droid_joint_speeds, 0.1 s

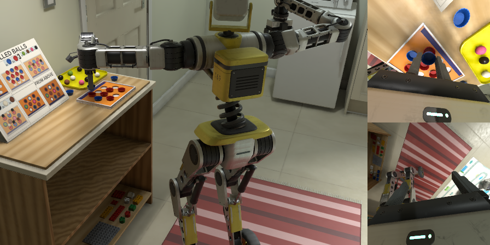R joints 46 101 -25 124 -71 104 -150, 278 -395 245, 0 0 -100, 0 -100 0, 110. L joints 81 69 -86 81 -93 85 -85, 460 447 80, 0 0 -100, 99 -14 0, 34. Torso joints 379. Base. Camera -1310 759 851, 80 -35 -48, -38 -92 4

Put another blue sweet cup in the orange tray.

[0.00, -0.01, 0.02, 0.01, 0.00, 0.02, 0.02, 0.00, -0.14, -0.47, -0.01, -0.41, -0.05, -0.20, -0.05, 0.71, 0.000, 0.000, 0.000, 0.00]
